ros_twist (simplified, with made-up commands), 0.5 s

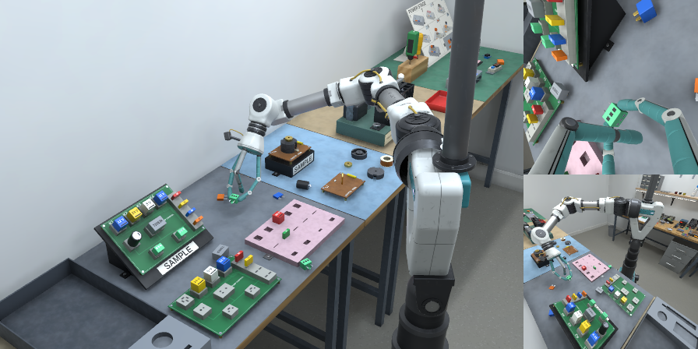R 543 -419 81, 26 59 -77, -30 -71 -64, 36, tips 0 37 173, 18 7 203, -16 5 203. Base. Camera 254 1154 1118, 11 -85 -52, -99 -12 -2

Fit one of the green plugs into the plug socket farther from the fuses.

twist: {linear: {x: -0.034, y: 0.207, z: 0.033}, angular: {x: -0.66, y: 0.12, z: 0.64}}
gripper: {position: 0.022}
thumb: {thumb_x: 0.000, thumb_y: 0.000, thumb_z: 0.000}
index: {index_x: 0.000, index_y: 0.000, index_z: 0.000}
middle: {middle_x: 0.000, middle_y: 0.000, middle_z: 0.000}
cmd_vel: {linear: {x: 0.000, y: 0.000}, angular: {z: 0.000}}
